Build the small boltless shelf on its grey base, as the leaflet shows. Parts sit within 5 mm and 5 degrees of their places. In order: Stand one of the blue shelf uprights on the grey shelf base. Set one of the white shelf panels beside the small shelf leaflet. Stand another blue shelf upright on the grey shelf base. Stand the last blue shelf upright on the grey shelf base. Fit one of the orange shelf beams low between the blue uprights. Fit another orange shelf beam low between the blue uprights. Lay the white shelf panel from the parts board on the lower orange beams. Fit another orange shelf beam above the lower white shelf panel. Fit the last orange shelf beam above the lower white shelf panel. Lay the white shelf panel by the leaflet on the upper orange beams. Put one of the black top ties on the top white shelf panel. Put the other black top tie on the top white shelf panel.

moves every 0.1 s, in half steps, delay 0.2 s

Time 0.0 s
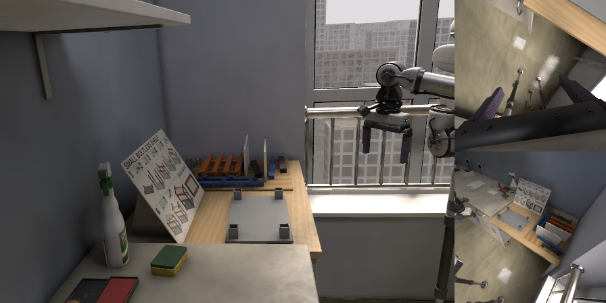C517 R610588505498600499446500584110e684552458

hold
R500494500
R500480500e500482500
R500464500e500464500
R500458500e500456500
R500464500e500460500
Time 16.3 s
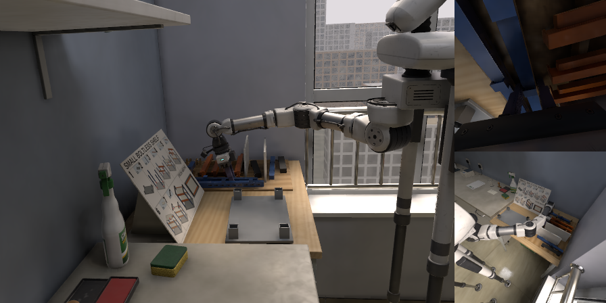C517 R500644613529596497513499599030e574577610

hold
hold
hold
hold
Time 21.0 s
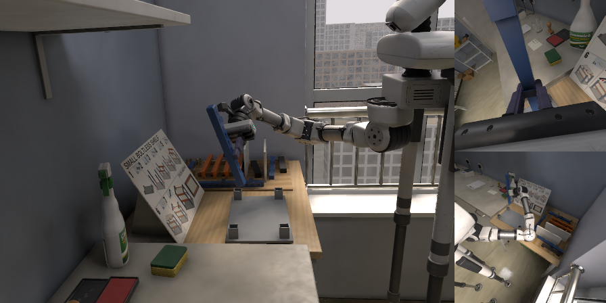C517 R500588506483549414407520530022e575597608

R496544470483478523500
R495548477481478521500
R496550484484484516500
R499552490492490511500
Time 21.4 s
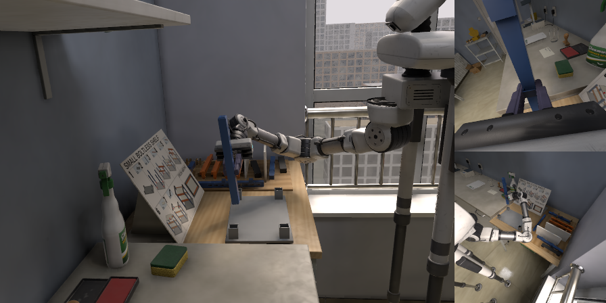C517 R499599498494532406400505508022e573615600

R499548496497494507500
R500538500
R500522502
hold
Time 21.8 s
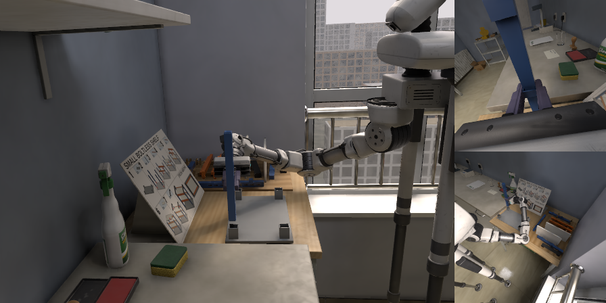C517 R499607497496529405400501504022e575623596

hold
hold
R502502500498502500500
R502504500
R502508500
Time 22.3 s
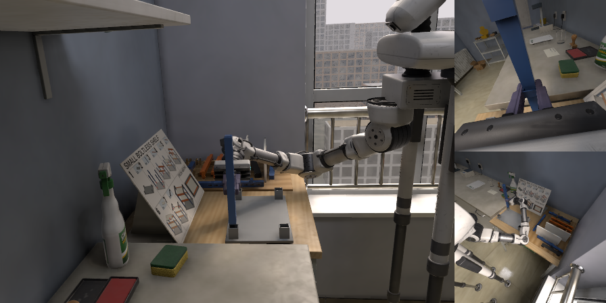C517 R499608497496530405400501505022e576624596

R502512500
R500516500
R500518500
R500524500
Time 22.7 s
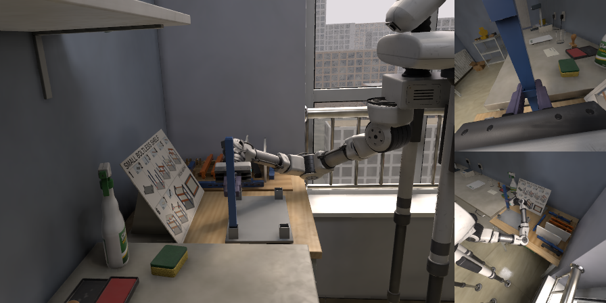C517 R500611497495529404400501505022e577626596

R500532500
R500532500
R500526500
R500516500
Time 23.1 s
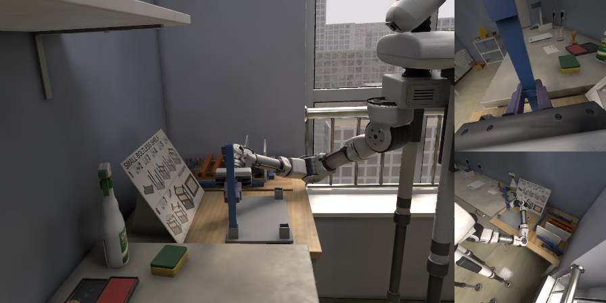C517 R500617497495529404400501505022e579629594

R500508500
hold
R500502500
hold
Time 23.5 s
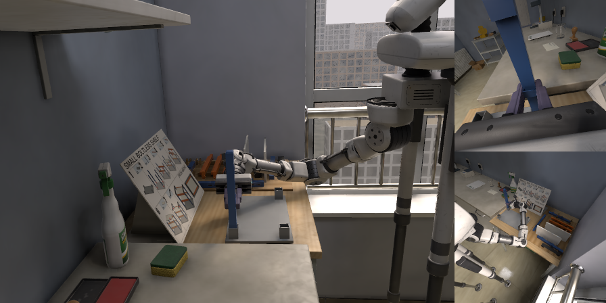C517 R500619497495529404400501505022e579630594

hold
R500502500502500500514
hold
hold
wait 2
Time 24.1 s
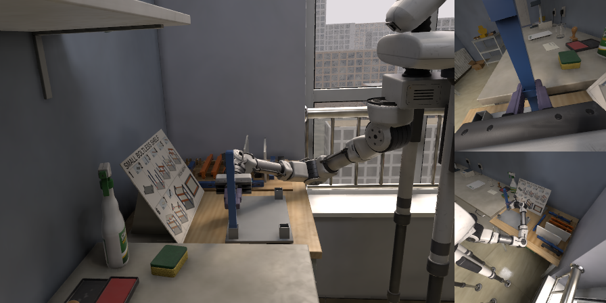C517 R500620497495529404400501505030e579630594

hold
R502496512
R505490532
R503486552504502501500
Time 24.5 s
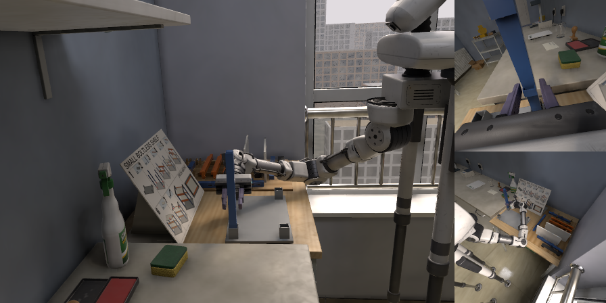C517 R500619498495529405400501505036e580630594

R501484566515506506500
R498484573525510508500
R498484573532512510500
R498486573534514511492
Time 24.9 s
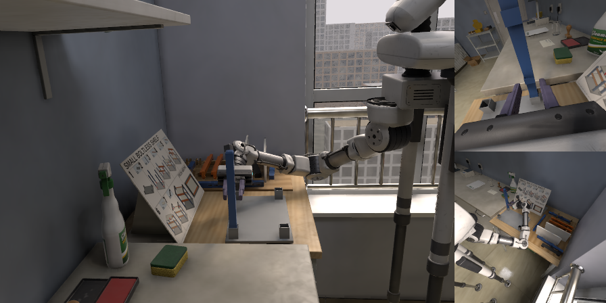C517 R500616511490539408401496510036e584624601

R501486575534514511500
R503486580534514511500
R506486584534512511500
R511484589534512509500
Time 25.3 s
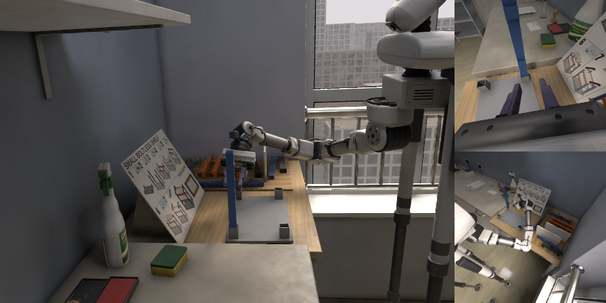C517 R500613531475561425403482518030e590612611

R515484593535512507500
R520484598535512505500
R522484600537510503500
R527484601537510503500
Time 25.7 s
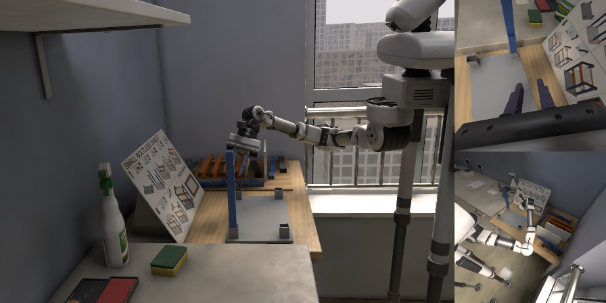C517 R504609552465577446406472521028e600600618

R531484601537508503500
R533484602536508501500
R535484602538508499500
R538484600538506497500
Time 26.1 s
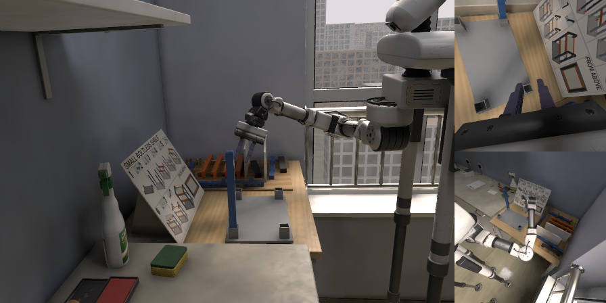C517 R511606574461588471408465518028e611589623

R540482595538506495500
R541482591537506493500
R541484589537506491500
R540484583537504489500
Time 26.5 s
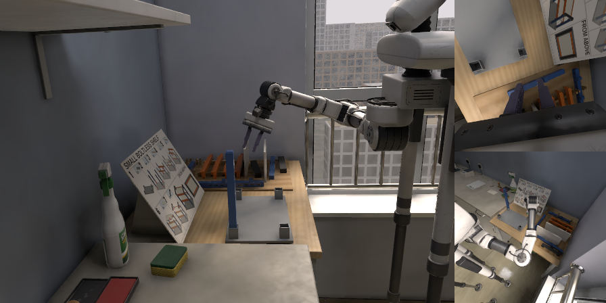C517 R519602595465594499407465512028e621577624

R539482577535504487500
R538484571534504483500
R534490568531506479500
R529496561529506476500
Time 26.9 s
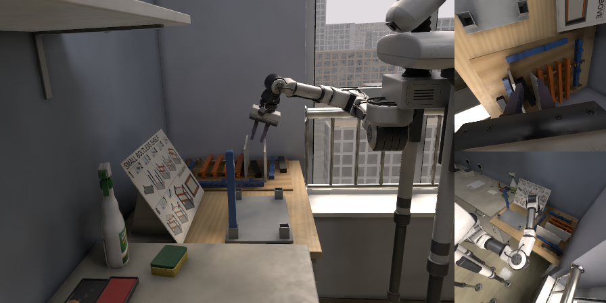C517 R527599610473594521404472507028e627566623

R524500555527506474500
R520504554526506472500
R519510552524508470500
R515518546519508475500
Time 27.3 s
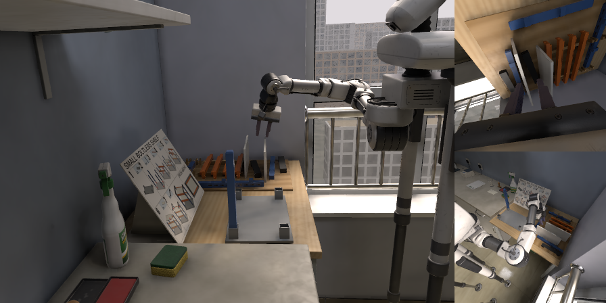C517 R533598624496590543401492508028e625556621

R510530539512504486500
R506536531505502493500
R503536524502500498500
R500526514
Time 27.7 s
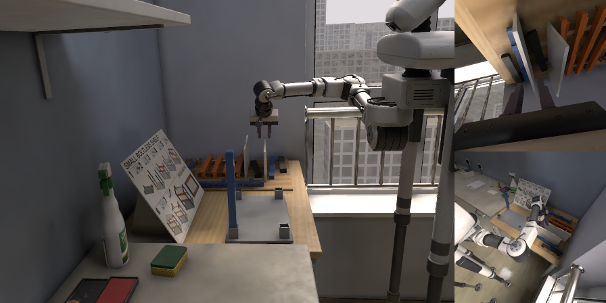C517 R535605632506586550401501510028e621555621

R501514506
hold
hold
R501516510
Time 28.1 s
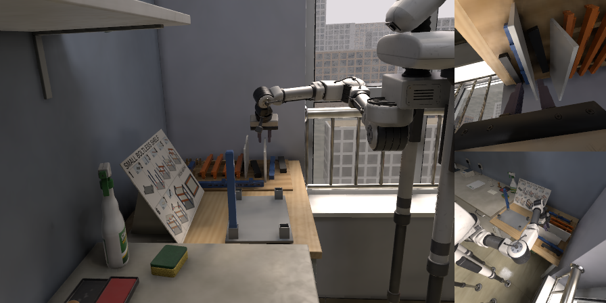C517 R536608634506586550400501510028e622556621

R503534522
R504544526e507530507
R502544526
R501536520
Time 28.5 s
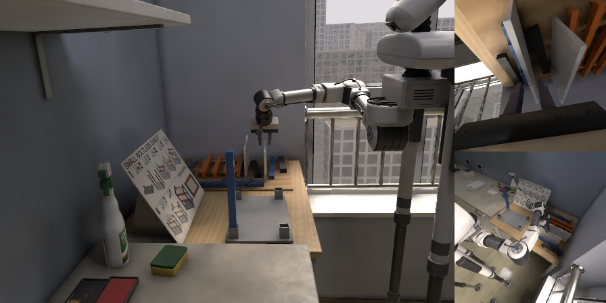C517 R536613637506586550400501510028e623560622

R502524514
R501514508
R501506504
R500502502
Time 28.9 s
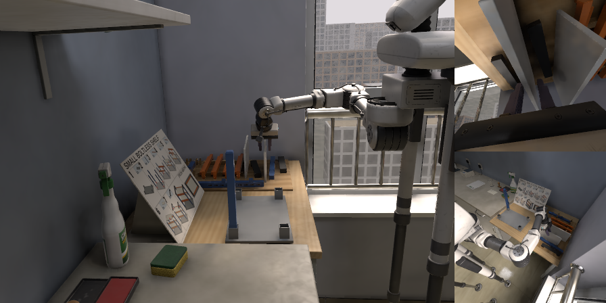C517 R536619641506586550400501510028e623563623

R500500500500500500472
hold
hold
R500500500
hold
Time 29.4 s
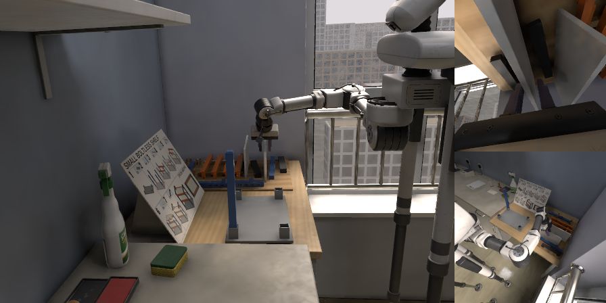C517 R536620641506586550400501510017e623563623

hold
hold
R500494500
R500484500
R500470500
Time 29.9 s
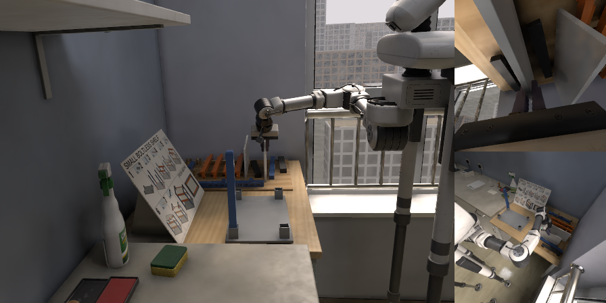C517 R536619641506586550400501510008e623563623

R500458500
R500454500
R500458500
R500476500
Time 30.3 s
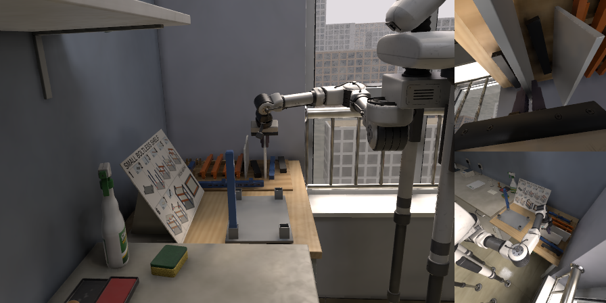C517 R536613641506586550400501510008e624559622

R500492500
R500498500
hold
R500496498
R500478498
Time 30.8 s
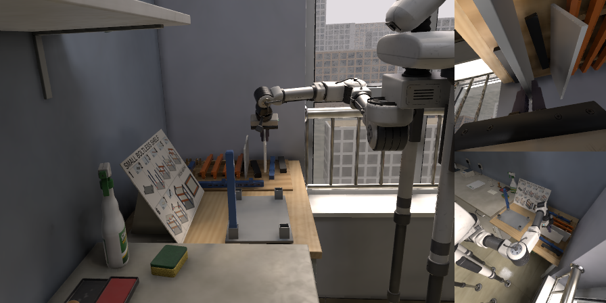C517 R536608641506586550400501510008e624557621

R499460496
R500464486503502504500
R498478470503502510500
R497488440506504515500e510504501
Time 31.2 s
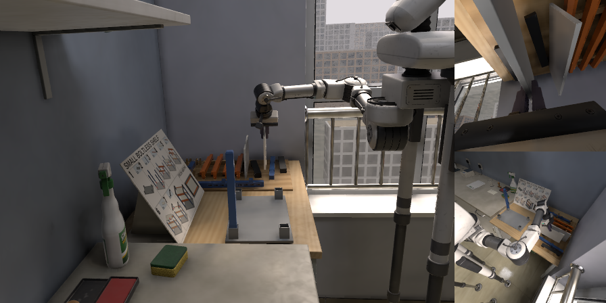C517 R536603640506586550401501510008e624554621

R496492412509504521500
R492496398507504523500
R485498395505504521500
R477500396503502518500
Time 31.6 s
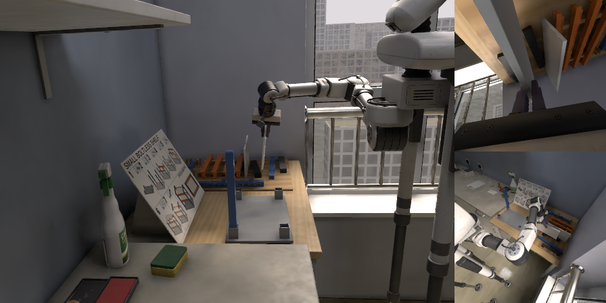C517 R535601622494583556402484512008e624554621

R467500398500500514500e444468488
R460500401498498512500e435462483
R454500404497498510500e423478483
R443502409495496509500e413498482
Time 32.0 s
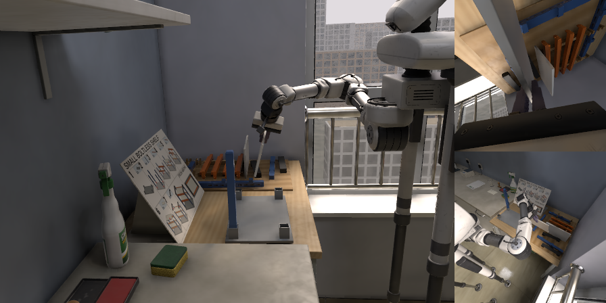C517 R529601603486581557404474513008e613549618

R432504417493494509500
R425502424493494507500
R423502426495494505500
R419502429496494503500
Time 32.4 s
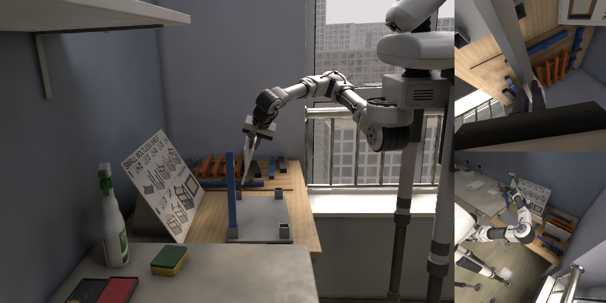C517 R514601582478582553406467511008e593549614

R419502431498494500500
R421502430499494496500
R425502428501496490500e408510436
R433502425499498482500
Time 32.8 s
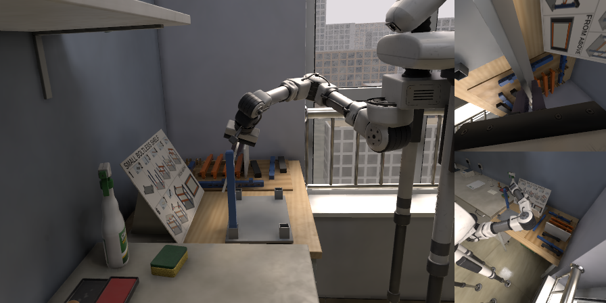C517 R499602569476583551406468508008e573549603

R438504420500500474500
R443506415500502470500e412498391
R450508416500504470500e423494384
R463512437501502476500e444504407
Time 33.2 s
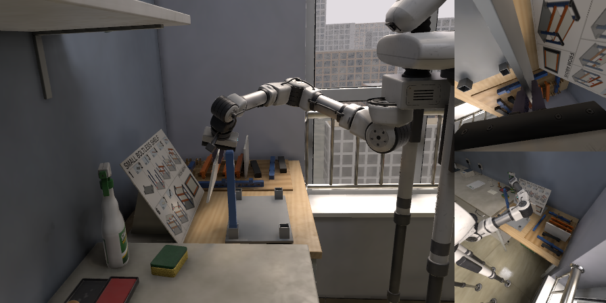C517 R484603552490586551402484508008e552551583

R476522459502500484500e467506436
R487542482e485502468
R495556495
R500552502
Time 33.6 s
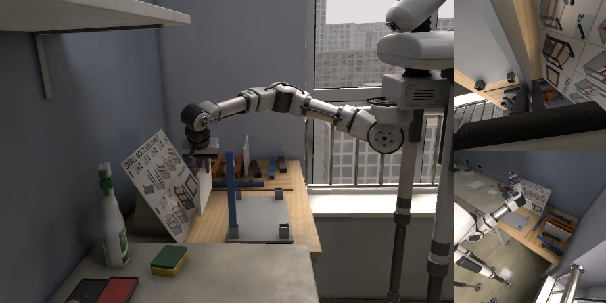C517 R477607540505586551400500510008e543551568

R500540502
R500520500
R502506500
hold
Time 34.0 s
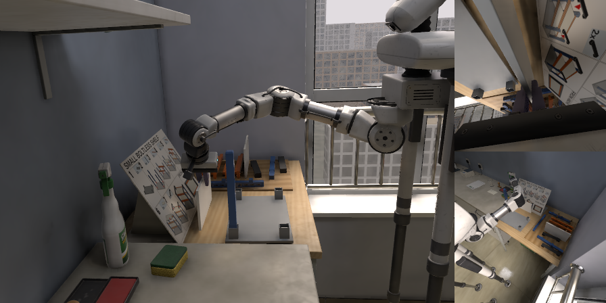C517 R476617540505586551400500510008e542555568

hold
R500502500498502498500
R502506500
R502506500
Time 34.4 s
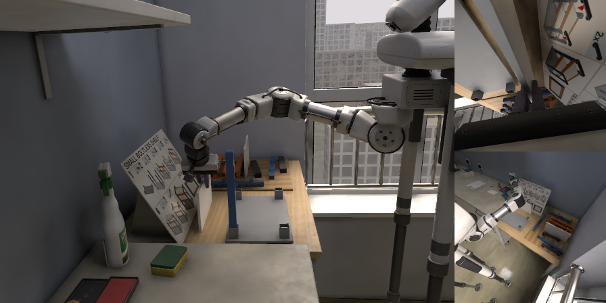C517 R477618540505586551400500510008e542555569

R500504500
R500504500
R500508500
R500510500
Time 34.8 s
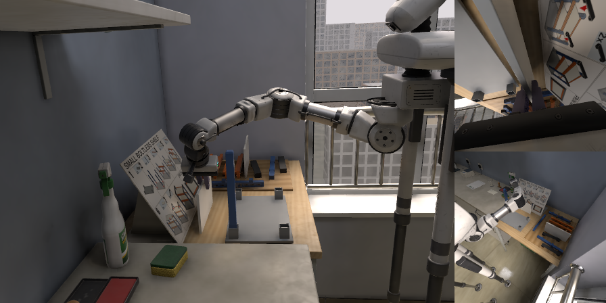C517 R477619540506586550401500510008e542556569

R500508500
R500504500
hold
hold
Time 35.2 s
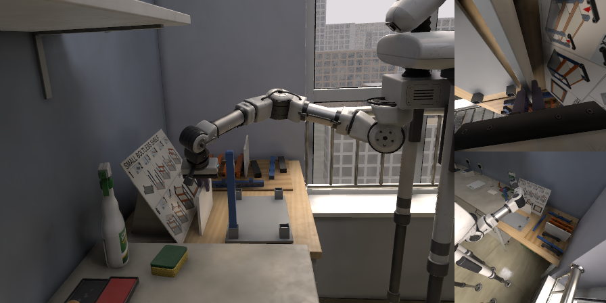C517 R477621540506586551401500510008e542557569

R500502500500500500514
hold
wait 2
R500500500
hold
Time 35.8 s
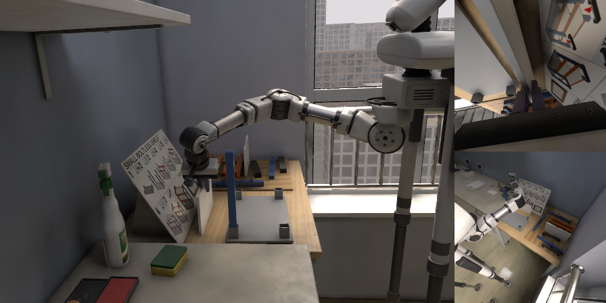C517 R477621540506586551401500510020e542557569

R499488492
R497472482
R498452470
R497438464
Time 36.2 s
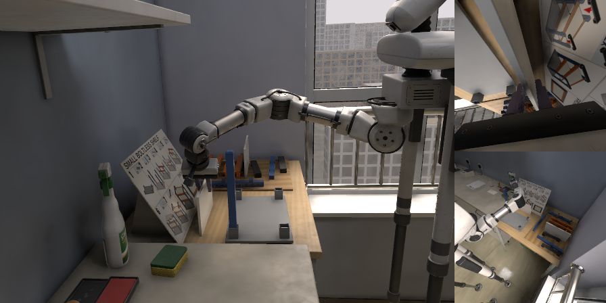C517 R477620539506586551401500510022e542556567

R500444474500498502500
R506462497503498504500
R517482532505496509513
R531494564509492519500
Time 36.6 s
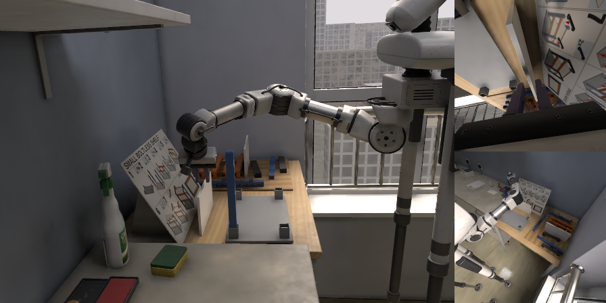C517 R477607533504586551400499509022e542551564

R541500587511490523500
R544504595511490523500
R544508593511490521500
R544508593513492518500e568496581
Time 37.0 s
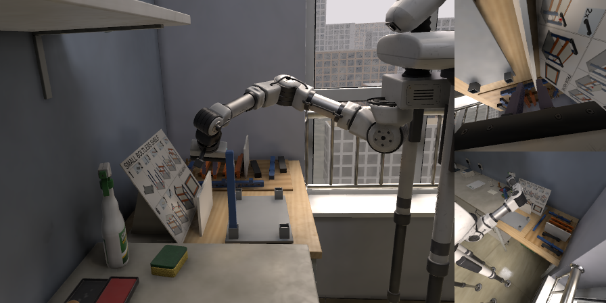C517 R484607548489582557401485503035e554543581

R546506594512494510500e566514579
R552510594510496501500e566508567
R557514589509498495500
R561518586510498488500e561496544
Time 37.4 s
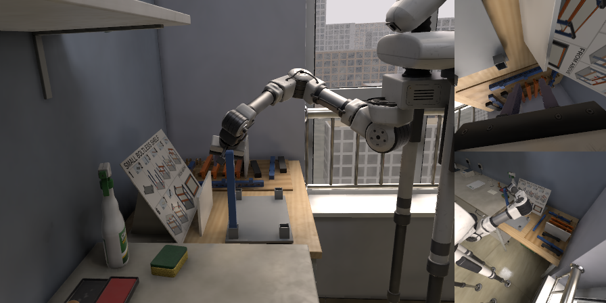C517 R495609570477574563403475494035e569543598

R562520584508500487500e560522550
R564524584506502487500e562530550
R566528581507504489500
R568526581505506489500
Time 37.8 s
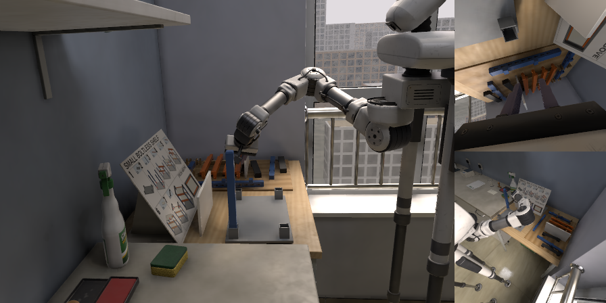C517 R509614589483572567402484493035e584546609

R568524579503508490500
R566526581503510492500
R566526581503514492500
R566524581503516490500
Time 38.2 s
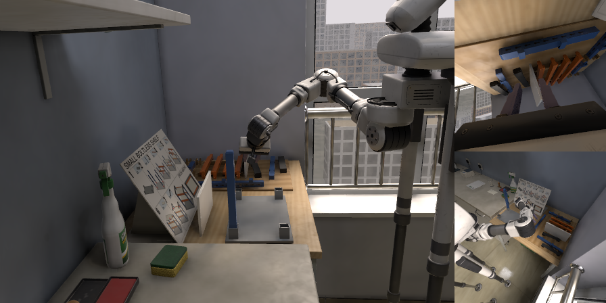C517 R522618604491572569400491497035e599546614

R566522581503516490500
R564524582503516490500e550510513
R551528572501514494500
R530532556499508496500
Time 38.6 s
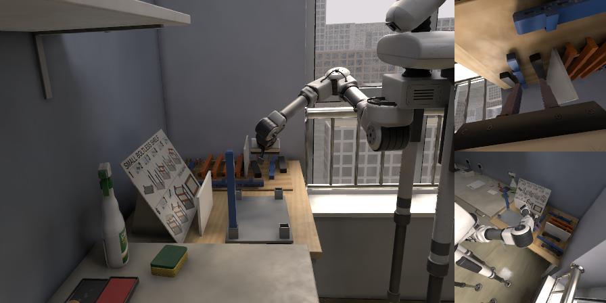C517 R538625624506570571400499510035e611547617

R516532540500504498500
R506528529
R503520520
hold
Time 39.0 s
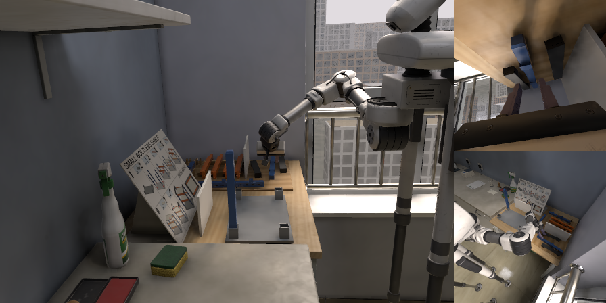C517 R543631633510570570401501514035e614550619

R500502502
hold
hold
R502516516
R505530532
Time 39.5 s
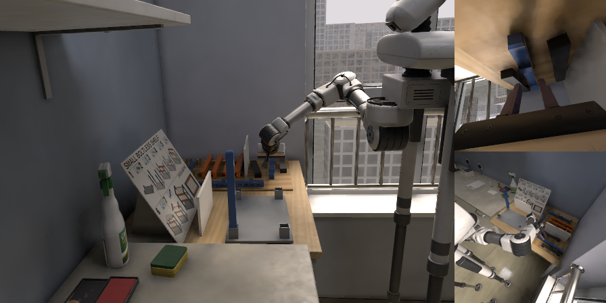C517 R543632635510570570401501514035e615551619

R505536538
R505536536502498500500
R504528528
R503520518
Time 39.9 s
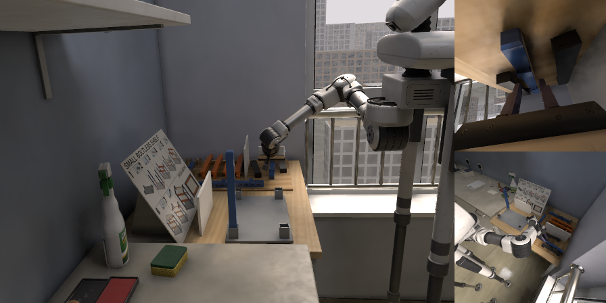C517 R544640643510570571401501513035e616555621

R501510510
R501506506
hold
hold
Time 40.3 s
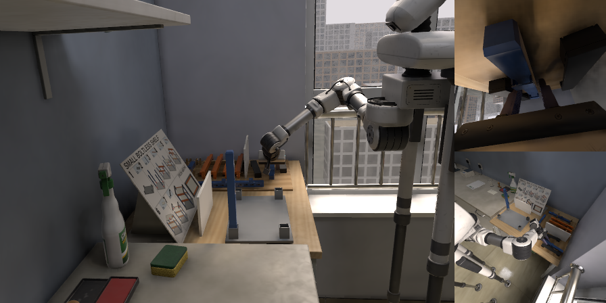C517 R545642645510570571401501513035e616557621

R500500500500500500476
hold
hold
hold
hold
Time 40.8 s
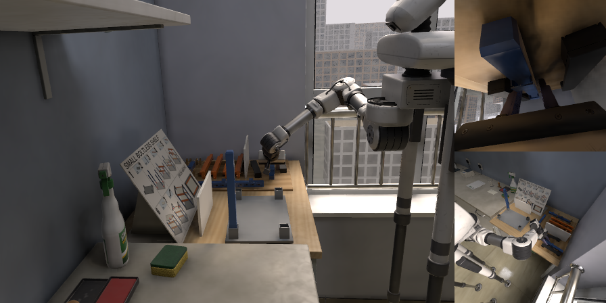C517 R545643646510570571401501513022e616557621

hold
R500498500
R500492500
R500484500
R500470500
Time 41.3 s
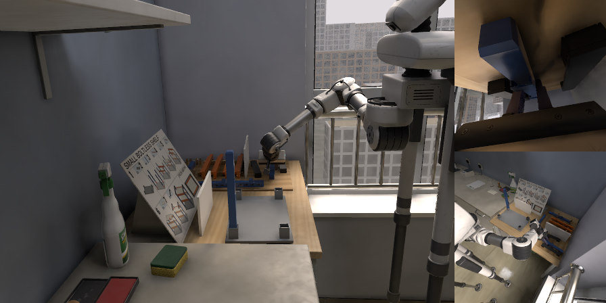C517 R545642646510570571401501513021e616556621

R500460500
R500456498e514482496
R500458500e518496499
R500474500
